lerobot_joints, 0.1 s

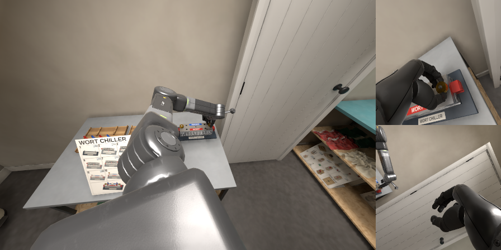R joints 100 43 -69 95 -52 46 133, 479 -29 582, 39 55 -74, -9 82 56, 14, tips 15 32 124, 24 61 126, 6 62 125, -10 40 66, -21 39 60. L joints 46 72 -70 82 40 -72 105, 409 601 88, -1 0 -100, -17 -99 0, 20, tips 16 -28 124, 24 -64 125, 5 -60 124, -10 -40 58, -21 -40 53. Torso joints 367. Base. Head 67 44. Camera 24 77 702, 27 66 -70, 92 -39 0
{"right_j1.pos": 99.9, "right_j2.pos": 43.4, "right_j3.pos": -69.3, "right_j4.pos": 94.7, "right_j5.pos": -52.5, "right_j6.pos": 45.6, "right_j7.pos": 132.6, "right_grip.pos": 14, "right_thumb_x.pos": 15.3, "right_thumb_y.pos": 32.4, "right_thumb_z.pos": 124.4, "right_index_x.pos": 24.2, "right_index_y.pos": 60.9, "right_index_z.pos": 125.8, "right_middle_x.pos": 6.2, "right_middle_y.pos": 61.5, "right_middle_z.pos": 125.0, "right_ring_x.pos": -9.9, "right_ring_y.pos": 40.5, "right_ring_z.pos": 65.9, "right_little_x.pos": -21.0, "right_little_y.pos": 38.8, "right_little_z.pos": 59.8, "left_j1.pos": 46.5, "left_j2.pos": 71.6, "left_j3.pos": -70.4, "left_j4.pos": 82.0, "left_j5.pos": 40.3, "left_j6.pos": -71.9, "left_j7.pos": 104.9, "left_grip.pos": 20, "left_thumb_x.pos": 16.0, "left_thumb_y.pos": -27.6, "left_thumb_z.pos": 123.8, "left_index_x.pos": 23.6, "left_index_y.pos": -64.4, "left_index_z.pos": 125.0, "left_middle_x.pos": 5.1, "left_middle_y.pos": -60.2, "left_middle_z.pos": 124.2, "left_ring_x.pos": -9.8, "left_ring_y.pos": -40.1, "left_ring_z.pos": 58.5, "left_little_x.pos": -21.3, "left_little_y.pos": -40.0, "left_little_z.pos": 53.2, "t1.pos": 366.7, "forward.pos": 0.0, "left.pos": 0.0, "turn_left.pos": 0.0, "pan.pos": 67.1, "tilt.pos": 44.4}

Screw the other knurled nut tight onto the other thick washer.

{"right_j1.pos": 99.9, "right_j2.pos": 43.4, "right_j3.pos": -69.3, "right_j4.pos": 94.7, "right_j5.pos": -52.5, "right_j6.pos": 45.6, "right_j7.pos": 132.6, "right_grip.pos": 14, "right_thumb_x.pos": 15.3, "right_thumb_y.pos": 32.5, "right_thumb_z.pos": 124.4, "right_index_x.pos": 24.2, "right_index_y.pos": 60.9, "right_index_z.pos": 125.8, "right_middle_x.pos": 6.2, "right_middle_y.pos": 61.5, "right_middle_z.pos": 125.0, "right_ring_x.pos": -10.0, "right_ring_y.pos": 40.7, "right_ring_z.pos": 66.1, "right_little_x.pos": -20.7, "right_little_y.pos": 38.8, "right_little_z.pos": 59.8, "left_j1.pos": 43.6, "left_j2.pos": 77.4, "left_j3.pos": -71.3, "left_j4.pos": 85.8, "left_j5.pos": 39.1, "left_j6.pos": -55.3, "left_j7.pos": 91.0, "left_grip.pos": 5, "left_thumb_x.pos": 18.3, "left_thumb_y.pos": -63.3, "left_thumb_z.pos": 107.8, "left_index_x.pos": 21.1, "left_index_y.pos": -46.1, "left_index_z.pos": 118.0, "left_middle_x.pos": 5.2, "left_middle_y.pos": -46.0, "left_middle_z.pos": 117.1, "left_ring_x.pos": -9.8, "left_ring_y.pos": -40.8, "left_ring_z.pos": 56.9, "left_little_x.pos": -21.2, "left_little_y.pos": -40.7, "left_little_z.pos": 51.8, "t1.pos": 366.7, "forward.pos": 0.0, "left.pos": 0.0, "turn_left.pos": 0.0, "pan.pos": 67.1, "tilt.pos": 44.3}
